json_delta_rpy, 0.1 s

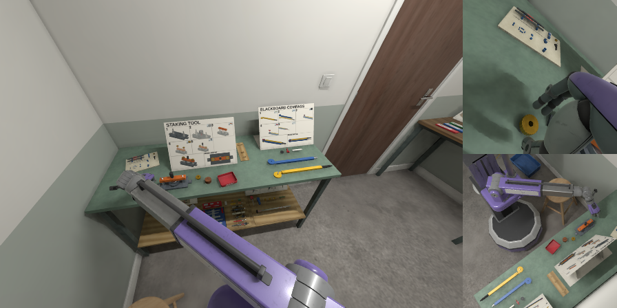R 637 511 836, 0 0 -100, 100 0 0, 41, tips 15 19 122, 24 76 123, 6 76 123, -8 31 78, -18 32 70. Base. Head -10 41. Camera 39 158 1544, 74 -13 -66, -17 -98 0

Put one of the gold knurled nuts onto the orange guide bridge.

{"arm": {"position": {"x": 0.4, "y": 0.1, "z": -5.5}, "grip": 0.44}}
